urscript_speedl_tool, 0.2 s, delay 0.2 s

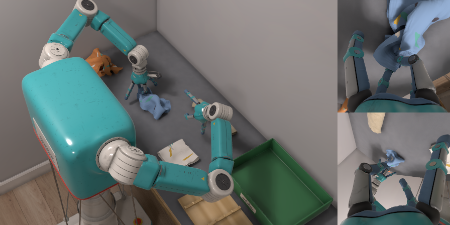R 126 1329 1147, -41 68 61, -83 0 -56, 44, tips 0 -29 123, 95 0 110, 0 28 123, -92 0 112. L -100 1435 1361, 4 100 -5, 55 -6 -83, 0, tips 0 11 121, 79 0 120, 0 1 123, -82 0 120. Base. Camera 1484, 1 76 65, 100 -2 0

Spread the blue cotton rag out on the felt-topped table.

speedl(in_tool([0.000, 0.000, 0.000, 0.00, 0.00, 0.00]), a=5) # right
rq_move(166) # right
set_thumb([0.000, 0.000, 0.000]) # right
set_index([0.000, 0.000, 0.000]) # right
set_middle([0.000, 0.000, 0.000]) # right
set_ring([0.000, 0.000, 0.000]) # right
speedl(in_tool([0.004, 0.011, -0.098, 0.07, 0.01, 0.00]), a=5) # left
rq_move(255) # left
set_thumb([0.000, 0.000, 0.000]) # left
set_index([0.000, 0.000, 0.000]) # left
set_middle([0.000, 0.000, 0.000]) # left
set_ring([-0.006, 0.000, -0.003]) # left
set_base([0.000, 0.000, 0.00])
